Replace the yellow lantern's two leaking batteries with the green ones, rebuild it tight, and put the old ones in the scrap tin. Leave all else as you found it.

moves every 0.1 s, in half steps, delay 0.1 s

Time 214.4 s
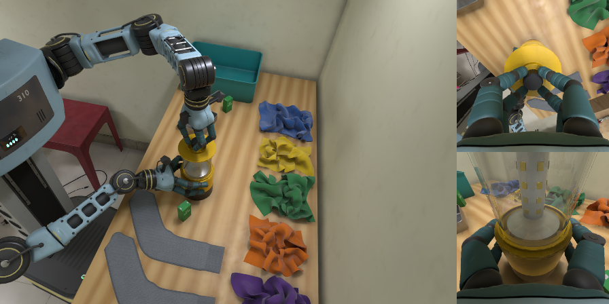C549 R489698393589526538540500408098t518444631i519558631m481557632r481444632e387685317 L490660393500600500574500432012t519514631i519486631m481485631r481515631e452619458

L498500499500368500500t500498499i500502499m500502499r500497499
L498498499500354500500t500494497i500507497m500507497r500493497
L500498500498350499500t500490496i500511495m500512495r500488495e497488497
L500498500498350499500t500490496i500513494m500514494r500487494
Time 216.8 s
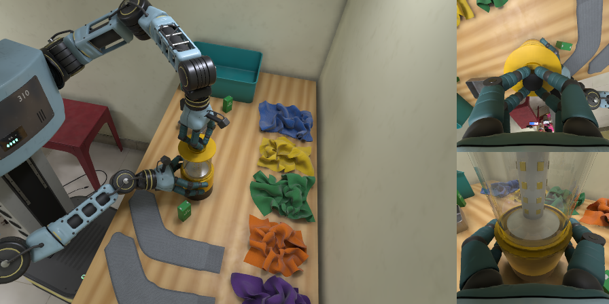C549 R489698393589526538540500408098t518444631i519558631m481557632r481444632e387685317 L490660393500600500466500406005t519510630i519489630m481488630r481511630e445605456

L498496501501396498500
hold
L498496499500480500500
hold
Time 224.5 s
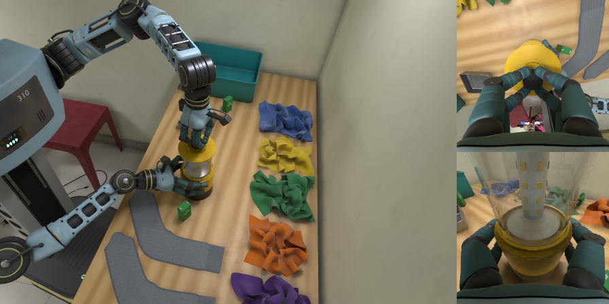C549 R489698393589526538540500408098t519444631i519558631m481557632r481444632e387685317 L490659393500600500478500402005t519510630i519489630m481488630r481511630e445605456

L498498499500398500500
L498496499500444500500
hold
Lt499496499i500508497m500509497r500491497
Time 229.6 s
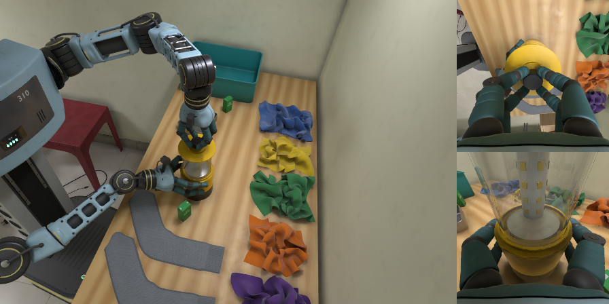C549 R489698393589526538540500408097t519444631i519558631m481557632r481444632e387685317 L490659393500600500599500489009t519513631i519487631m481488631r481513631e451618458

L498498499500350500500i500513494m500515493r500486494
L498498499500348500500r500487494
L498496499500348500500m500513494e495486495
L498496499500348500500
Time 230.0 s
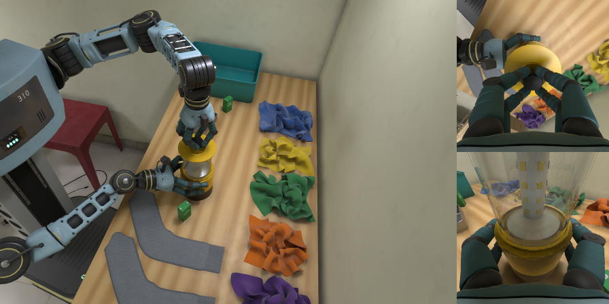C549 R489698393589526538540500408097t519444631i519558631m481557632r481444632e387685317 L490660393500600500572500569006t519511630i519488630m481489630r481511630e451616458

L498496499500350500500
L498496499500350500500e495486496
L498496499500348500500
L498496501500348500500e493482496
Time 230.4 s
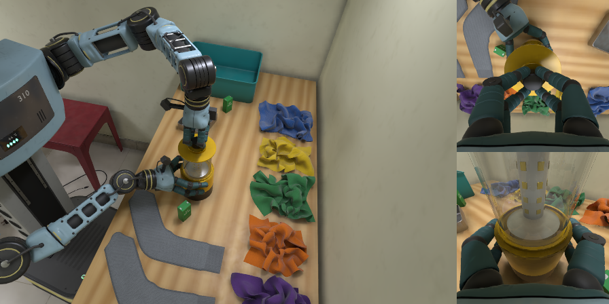C549 R489698393589526538540500408097t519444631i519558631m481557632r481444632e387685317 L490659393500600500493500600006t519511630i519488630m481489630r481511630e450614458

L498496499500348500500
L498496499499348498500
L498496499501348498500e493484496
L498496499499350498500
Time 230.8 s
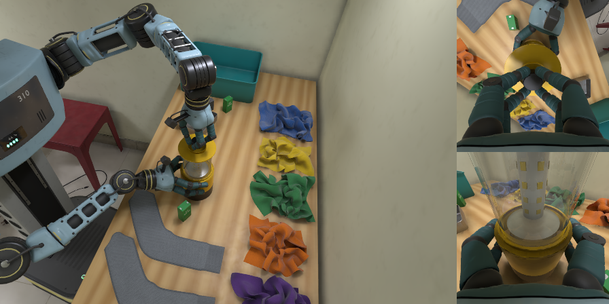C549 R489698393589526538540500408097t519444631i519558631m481557632r481444632e387685317 L490659393500600500419500558006t519511630i519488630m481489630r481511630e449612457

L498496499500350500500e491482493
L498496499498350499500
L498496499500348500500e490482493
L498496499501348498500
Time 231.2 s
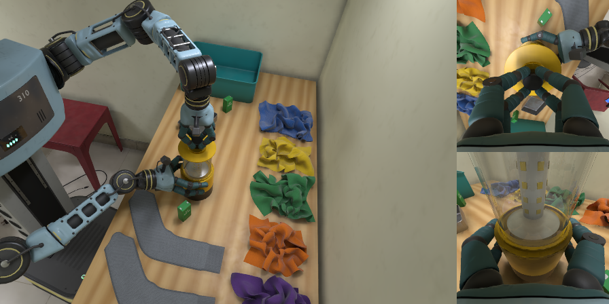C549 R489698393589526538540500408097t519444631i519558631m481557632r481444632e387685317 L490659393500600500403500475006t519511630i519488630m481489630r481511630e447609457

L498496499501348498500
L498496499501348498500e490480491
L498496499498350499500
L498496499500350500500e487478488
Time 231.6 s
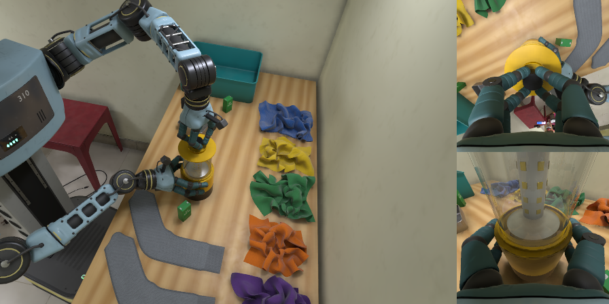C549 R489698393589526538540500408097t519444631i519558631m481557632r481444632e387685317 L490659393500600500457500410006t519511630i519488630m481489630r481511630e446606456

L498496499500358500500
L498496499501396498500
hold
hold
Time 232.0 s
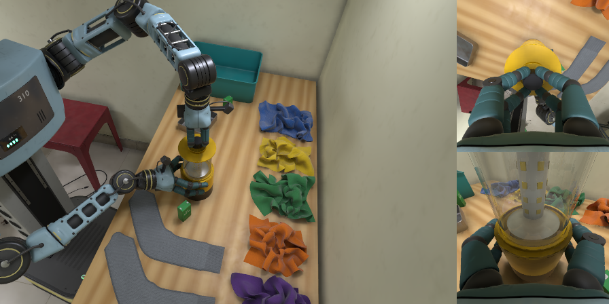C549 R489698393589526538540500408097t519444631i519558631m481557632r481444632e387685317 L490659393500600500521500402006t519511630i519488630m481489630r481511630e444603455

L498496499500494500500t499496499i501508497m501508496r501492496
Rr500542497 Li501508497
hold
Lr501491496
Lt500498499i500504498m500505498r500495498
L498496499500502500500t500500499i500499500m500500501r500500501
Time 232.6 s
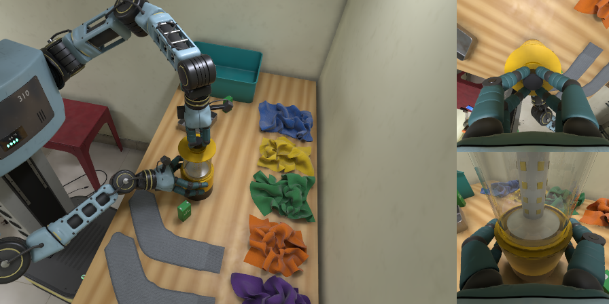C549 R489698393589526538540500408098t519444631i519558631m481557632r481444632e387685317 L490659393500600500523500403008t519512631i519488630m481489630r481512630e444603455

Lt500502500i500498500m500498500r500502500
L498498501500504500500t500504500i500496500m500496500r500504500
L498498501500532500500t500507500i500494500m500493499r500507499
L498498501500578500500t500507501i500493501m500492500r500507500e508510500
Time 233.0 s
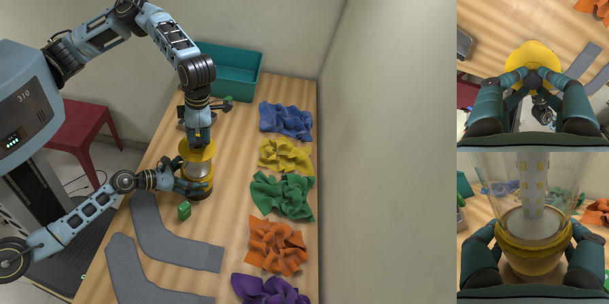C549 R489698393589526538540500408097t519444631i519558631m481557632r481444632e387685317 L490659393500600500518500402016t519516630i519484631m481484631r481516631e444603455

L500500500500618500500i500496500m500494500
L500500500500640500500t500502500i500498500m500498500e512518501
L500500500500648500500r500501500
L498500499500650500500
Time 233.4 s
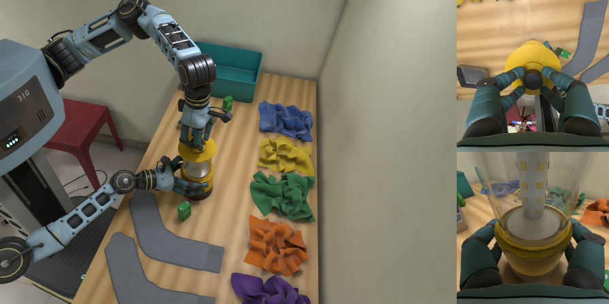C549 R489698393589526538540500408097t519444631i519558631m481557632r481444632e387685317 L490659393500600500448500415025t519521631i519480631m481479631r481520631e446606456

L498500499500652500500e510518503
L498500499500652500500
L498500501500652500500
L498500501500652500500e508516500
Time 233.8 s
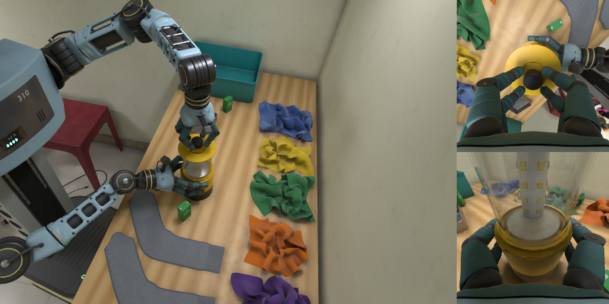C549 R489698393589526538540500408097t519444631i519558631m481557632r481444632e387685317 L490659393500600500401500486025t519521631i519480631m481479631r481521631e448609457

L498500499500652500500
L498500499502652501500
L498498499502652501500e507516498
L498500499500650500500
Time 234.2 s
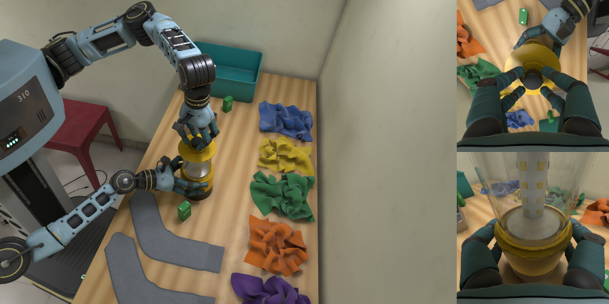C549 R489698393589526538540500408098t519444631i519558631m481557632r481444632e387685317 L490659393500600500426500568025t519521631i519480631m481479631r481521631e449612458

L498498499500650500500
L498500499500652500500e507514498
L500500500502652501500
L500500500502652501500
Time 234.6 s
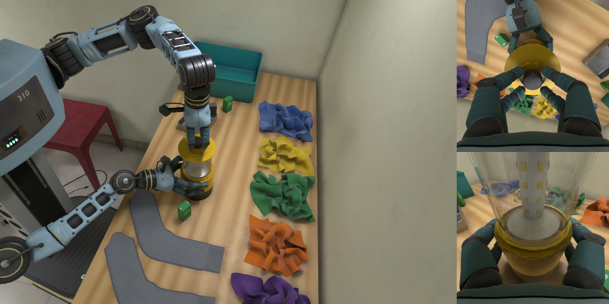C549 R489698393589526538540500408097t519444631i519558631m481557632r481444632e387685317 L490659393500600500505500600025t519521631i519480631m481479631r481521631e450614458

L498500499502652501500e505512495
L498498499500652500500
L498500499500652500500e503508497
L498498499500652500500
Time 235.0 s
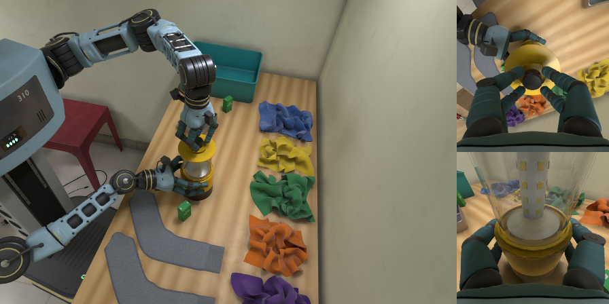C549 R489698393589526538540500408098t519444631i519558631m481557632r481444632e387685317 L490659393500600500580500560025t519521631i519480631m481479631r481521631e451617458

L498500499500652500500
L498498499500652500500e502508499
L498500499500652500500
L498498499500652500500
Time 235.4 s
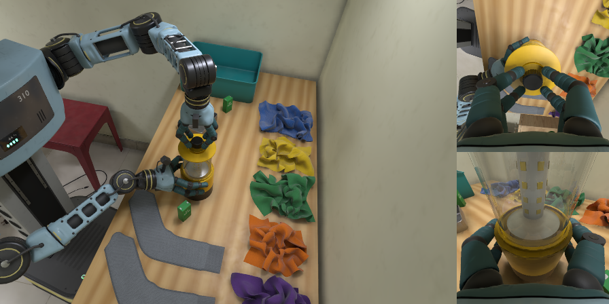C549 R489698393589526538540500408097t519444631i519558631m481557632r481444632e387685317 L490659393500600500597500476025t519521631i519480631m481479631r481521631e451618458

L498500499500624500500
L498500499501578498500
hold
hold
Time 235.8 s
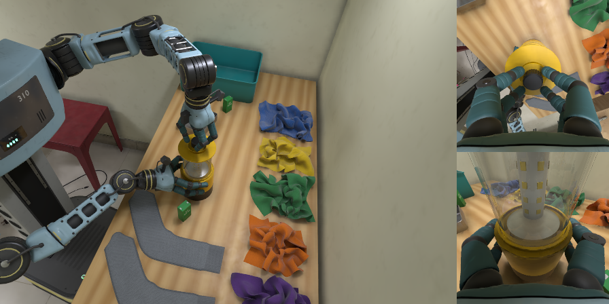C549 R489698393589526538540500408098t519444631i519558631m481557632r481444632e387685317 L490659393500600500570500428025t519521631i519480631m481479631r481521631e452620458

L498500499500502500500
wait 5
L498502499
hold
Ri501452497m501455497r501542497
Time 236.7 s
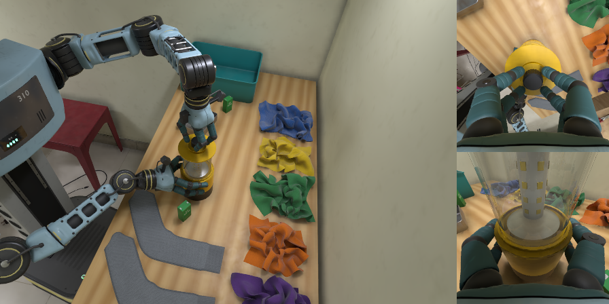C549 R489698393589526538540500408098t519444631i519558631m481557632r481444632e387685317 L490659393500600500569500428025t519521631i519480631m481479631r481521631e452620458

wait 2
Lt500496500i500504500m500504500r500496500
L500498500500498500500
L500498500500494500500t500496500i500504500m500504500
L498500499500484500500t500496500i500504500m500504500r500496500e499494498
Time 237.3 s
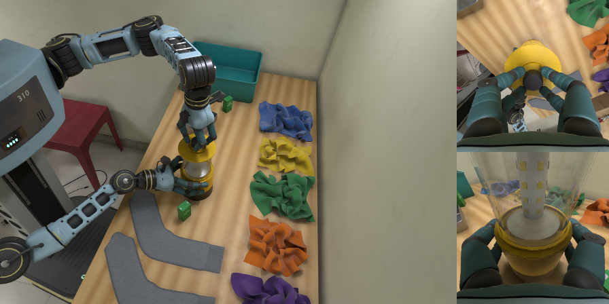C549 R489698393589526538540500408097t519444631i519558631m481557632r481444631e387685317 L490659393500600500570500428018t519517631i519483631m481482631r481518631e452620458

L498500499500444500500t500496500i500504500m500504500r500496500
L498500499500400500500t500496500i500504500m500504500r500496500
Ri501453498m501455497r501542498 L498498499500368500500t500496500i500504500m500499500r500496500e497488497
L498498499500354500500t500496500i500499500m500499500r500501500
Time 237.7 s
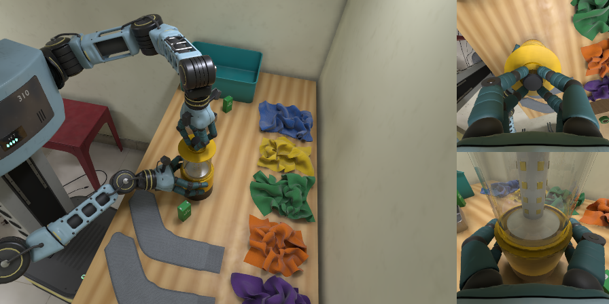C549 R489698393589526538540500408097t519444631i519558631m481557632r481444631e387685317 L490659393500600500591500458010t519513631i519487631m481485631r481514631e451619458

L498498499500350500500t500499499i500502499m500504499r500498499
L498498499500350500500t500496498i500508497m500510497r500493497e495488496
L498498499500350500500t500493496i500513494m500515494r500487494
L498498499500350500500i500513495m500515494r500487495
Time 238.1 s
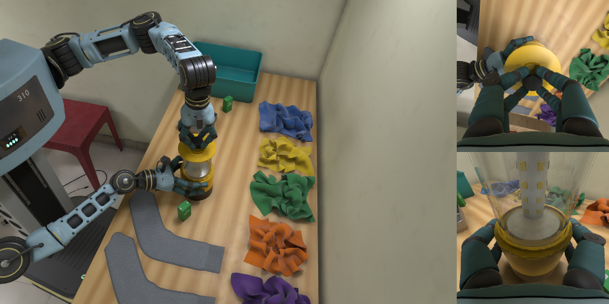C549 R489698393589526538540500408097t519444631i519558631m481557632r481444631e387685317 L490660393500600500591500541006t519511630i519488630m481487631r481512630e451617458

L498496499500348500500t499493497i500512495r500487495e495484495
L498496499500348500500
L498496499500348500500m500512495
L498496499500348500500e495486495
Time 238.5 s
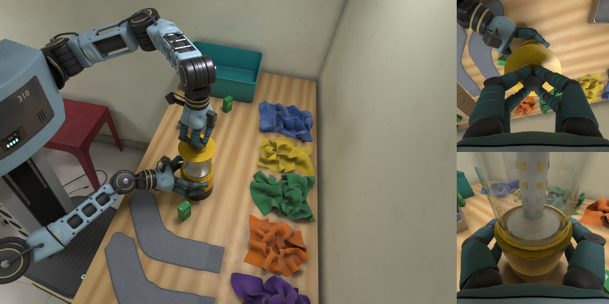C549 R489698393589526538540500408097t519444631i519558631m481557632r481444631e387685317 L490660393500600500527500596004t519510629i519490630m481489630r481511630e450615458

L500496500500348500500
L500496500501348498500
L499496502501348498500e493484496
L498496501501350498500
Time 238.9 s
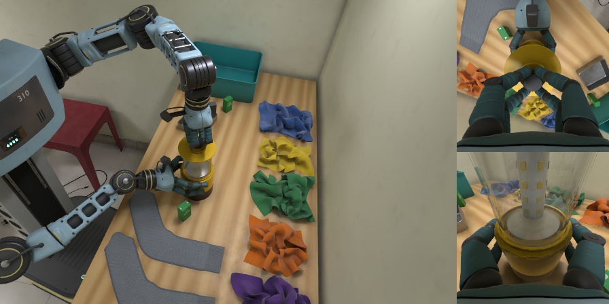C549 R489698393589526538540500408097t519444631i519558631m481557632r481444631e387685317 L490660393500600500443499582004t519510630i519490630m481489630r481511630e449613457

L498496501500350500500
L498496499498350499500e493482494
L498496499498348499500
L498498499501348498500
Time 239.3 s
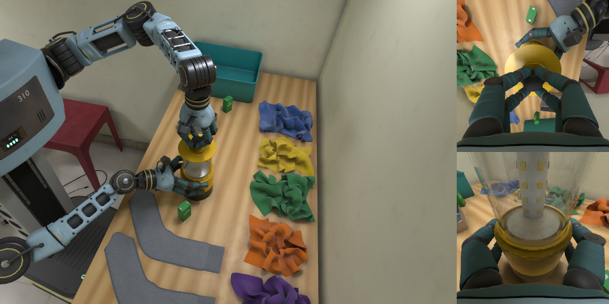C549 R489698393589526538540500408097t519444631i519558631m481557632r481444631e387685317 L490659393500600500400500509003t519510629i519490630m481489630r481511630e448610457

L498500499500348500500e492482492
L498498499500348500500
Rt499535500i501453498m501455497r501542498 L498498501500350500500
Ri501453498m501455497r501542498 L498498501501350498500e490482491
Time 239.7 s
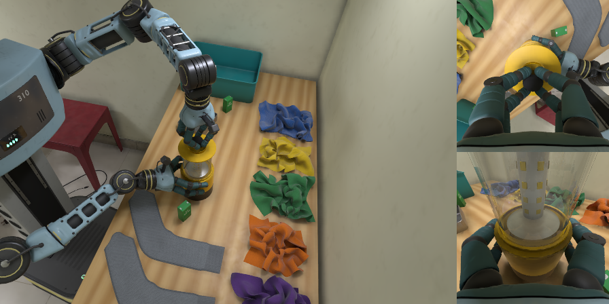C549 R489698393589526538540500408097t519444631i519558631m481557632r481444631e387685317 L490659393499600500430500429003t519510629i519490630m481489630r481511630e446607456

Ri501453498m501455497r501542498 L498500499501350498500
Ri501453498m501455497r501542498 L498500499501356498500e489480488
Ri501453498m501455497r501542498 L498498499500396500500
L498498499500444500500
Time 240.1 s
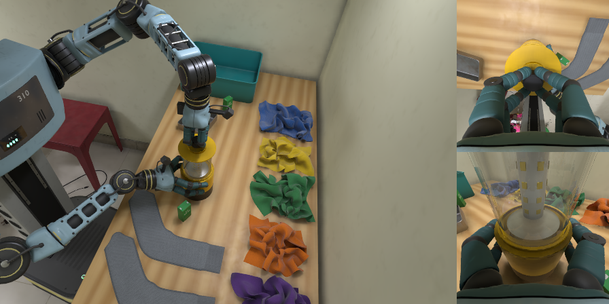C549 R489698393589526538540500408097t518444631i519558631m481557632r481444631e387685317 L490659393500600500507500400003t519510629i519490630m481489630r481511630e445604455

L498498499t500494498r500487494
hold
hold
hold
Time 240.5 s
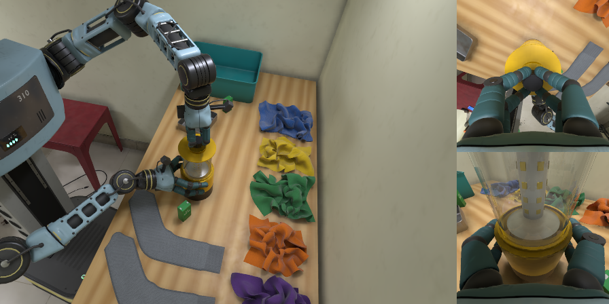C549 R489698393589526538540500408097t518444631i519558631m481557632r481444631e387685317 L490659393500600500522500403003t519510630i519490630m481489630r481511630e444603455

L498498499
L498496499
L498494499
L498492499
L498490499
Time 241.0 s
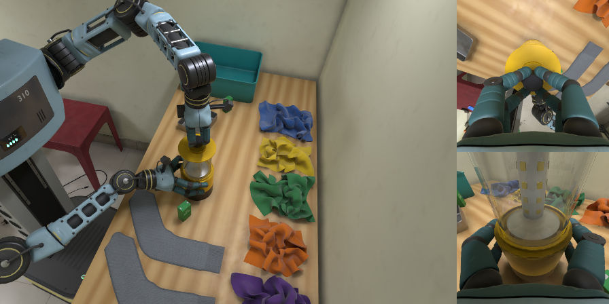C549 R489698393589526538540500408097t518444631i519558631m481557632r481444631e387685317 L490658393500600500522500402003t519510630i519490630m481489630r481511630e444603455

L498490499
L498488499
L498488499
L498488499
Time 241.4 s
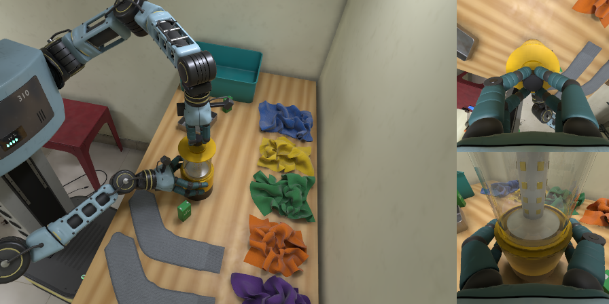C549 R489698393589526538540500408097t518444631i519558631m481557632r481444631e387685317 L490657393500600500522500402003t519510630i519490630m481489630r481511630e444603455

hold
hold
hold
hold
L499490502
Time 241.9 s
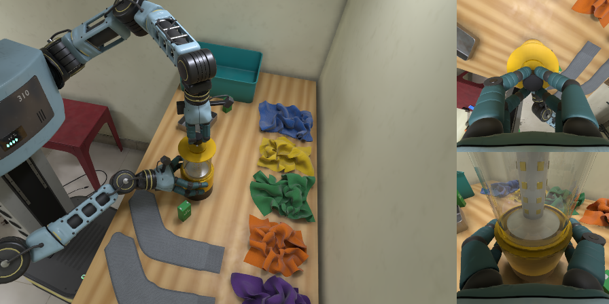C549 R489698393589526538540500408097t518444631i519558631m481557632r481444631e387685317 L490656393500600500522500402003t519510630i519490630m481489630r481511630e444603455

L500482506
L505474526
L512474551500502500500
L526492584500504500500e496502551
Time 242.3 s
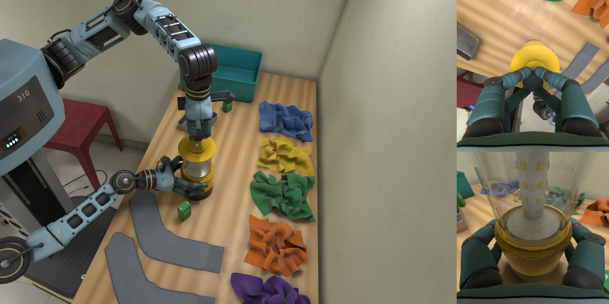C549 R489698393589526538540500408097t518444631i519558631m481557632r481444631e387685317 L491652397500600500522500402003t519510630i519490630m481489630r481511630e443602457

L540518607e499514562
R498500499 L553550613502504501500e507532564
R498494499 L561574607502506501500e517552557
R498480499 L563596586
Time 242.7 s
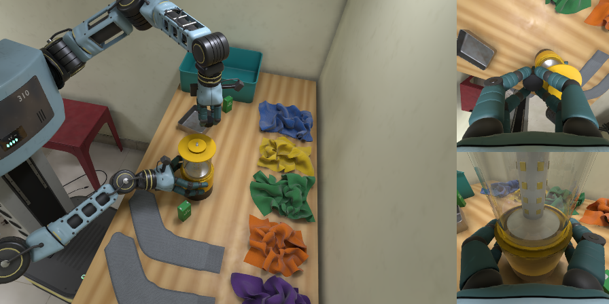C549 R489698393589526538540500408097t518444631i519558631m481557632r481444631e387685317 L499658415500600500519500402003t519510630i519490630m481489630r481511630e444606468

R496462499e514480487 L559612564500506500500
R496436499 L548624535501504498500e530572502
R496414499 L539634509501504498500
R499396498 L532642484
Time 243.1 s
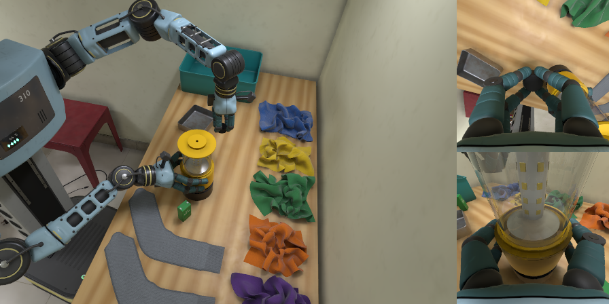C549 R489690393589526538539501408097t518444631i519558631m481557632r481444631e390681314 L509678423499600500516500401003t519510630i519490630m481489630r481511630e449618470

R499388498e532444484 L524646465
R496384499e533438485 L518636459501502498500
R496384499e533436486 L511622462
R496384499e529438492 L506596473m500511496r500486494
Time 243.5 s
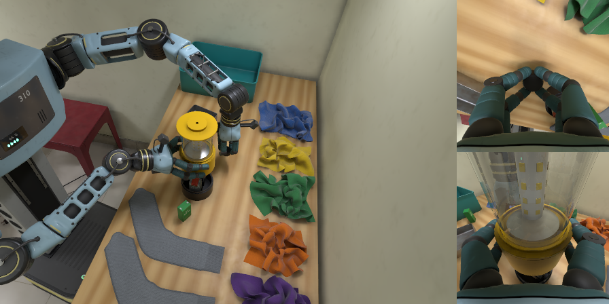C549 R489671393589526538539501408097t518444631i519558631m481557632r481444631e395671312 L513702417498600501515501401003t519510630i519490630m481489630r481511630e453629462

R495384496e527438493 L501574482499502496500
R492394485e518444488 L499550489
R488408470500504500500e508454479 L496532493
R480432438500510500500e489468464 L497516497
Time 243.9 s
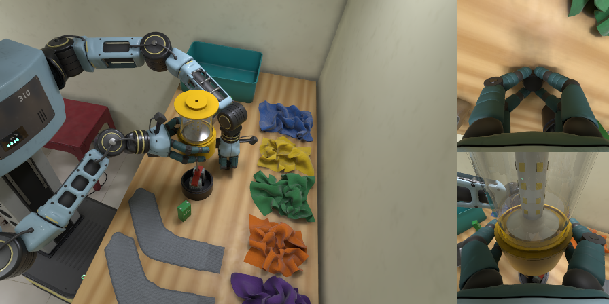C549 R488654391589526538539500408097t518444631i519558631m481557632r481444631e398662310 L514712415500600501514501401003t519510630i519490630m481489630r481511630e454634458

R474452409500516500500e472482446
R467472382501522498500e453494433
R463486365501524498500e436502424
R460496356500526500500e426504423
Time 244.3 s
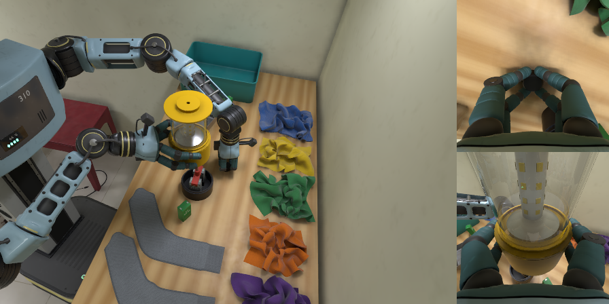C549 R484648374592526528529501404097t518444631i519558631m481557632r481444631e392660299 L514713415500600500514500401003t519510630i519490630m481489630r481511630e454634458

R460500354500528500500e419500425
R458500353500528500500e414496430
R459500351498528499500e412492438
R459500351498528499500e405490440
